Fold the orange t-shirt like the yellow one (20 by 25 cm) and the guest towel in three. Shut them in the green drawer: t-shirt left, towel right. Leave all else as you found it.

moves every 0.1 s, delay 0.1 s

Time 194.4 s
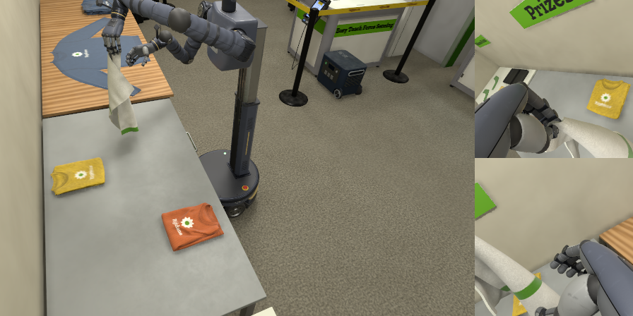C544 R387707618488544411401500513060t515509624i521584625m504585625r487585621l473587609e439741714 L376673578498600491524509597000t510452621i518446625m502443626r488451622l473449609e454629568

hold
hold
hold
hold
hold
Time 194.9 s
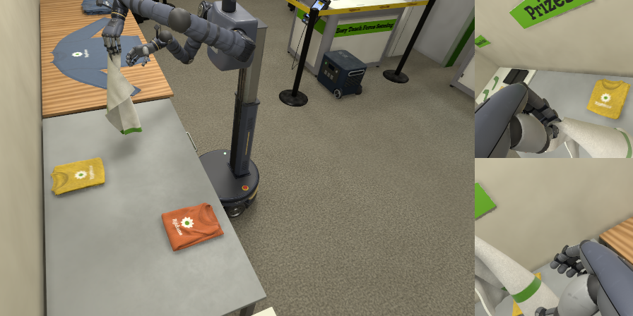C544 R387707618488544411401500513060t515509624i521584625m504585625r487585621l473586610e439742714 L376673578498600491524509597000t510452621i518446625m502443626r488451622l473449609e454629568

hold
hold
hold
hold
hold
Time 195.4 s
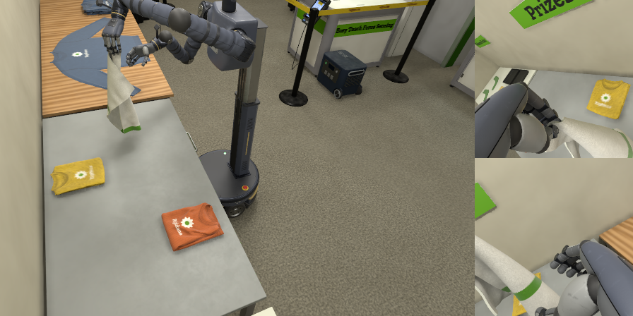C544 R387707618488544411401500513060t515509624i521584625m504585625r487585621l473586610e439742714 L376673578498600491524509597000t510452621i518446625m502443626r488451622l473449609e454629568

hold
R503500495500501500500t500501500m500499500r500499500
R505500489m500499500r500498500l500499500
R507500484499502499500t500505500i500497500m500499500e501503483 L500500500
R508500480498502498500t500503500m500497500r500498500l500498500e501502480
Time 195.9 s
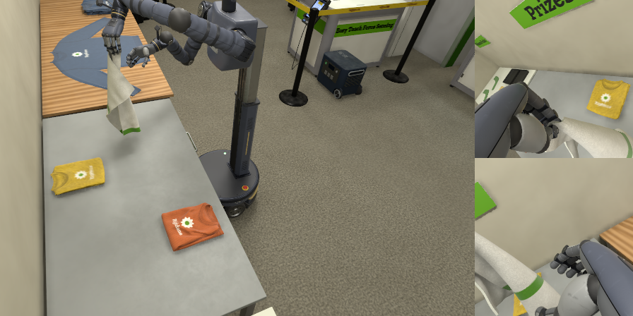C544 R389707616487543411401500515059t515510624i521584625m504584625r487584621l473586610e439742711 L376673578498600491524509597000t510452621i518446625m502443626r488451622l473449609e454629568

R509500477498503498500t500505500m500498500r500498500e498500478
R509499474499503499500t500501500i500498500m500497500r500497500e492497479
R509499472499503499500t500503500i500498500m500499500l500498500e485493482
R508500471499502498500t500507500i500495500m500498500r500497500l500497500e480489483
R506500472499502498500t500501500i500499500m500499500e481489483
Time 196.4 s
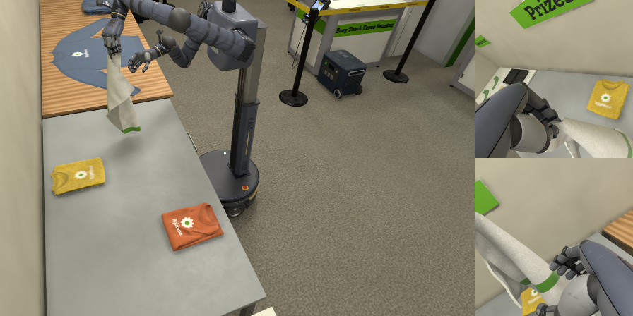C544 R393707602484541410402504520050t515515624i521580625m504581625r487581621l473583610e436741701 L376673578498600491524509597000t510452621i518446625m502443626r488451622l473449609e454629569

R505500473499502499500t500506500i500496500m500497500r500497500l500497499e483489482
R505500473t500501500i500499500m500499500e484489482
R504501474t500505500i500496500m500499500r500497500l500498500e486488483
R500504474t499500500i500499500e492492483
R497508474t500504499i500497499m500498499r500497500l500498500e498496483
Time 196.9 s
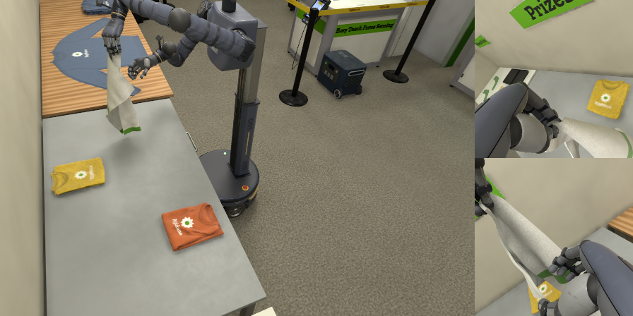C544 R395707588482541410403505522041t515521624i521575625m504579625r487576622l473579609e427735691 L375673578498600491524509597000t510452621i518446625m502443626r488451622l473449609e454629569

R494512474t500499500i500499500m500497500l500498500e501497484
R491513474t500501500i500499500m500499500r500498500l500497500e502497484
R489513475t500507499i500496500m500499500e501496485
R489511478t500499500i501500500r500499500e500496486
R493506487t500505500i500497500m500497500r500495500l500496500e500497491
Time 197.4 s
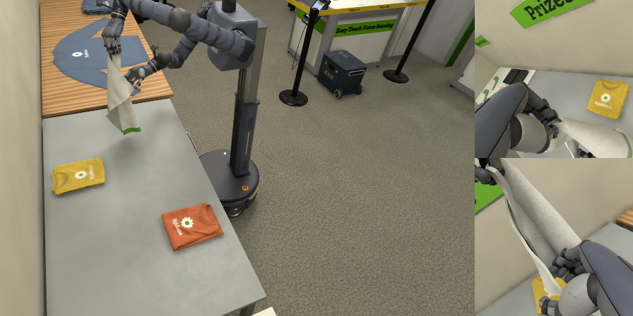C544 R391714574482541410403505522034t515525624i521571625m504576625r487574622l473575609e427733682 L376673578498600491524509597000t510452621i518446625m502443626r488451622l473449609e454629569

R498502496t500496501i500501500m500496500r500499500l499500500e500499497
Rr500501500l500501500
Rt500498500i500499500m500497500r500501500l501500500
Rt500504499m500501500r500496500l500495500
Rt500503500i500498500m500498500r500497500l500497500
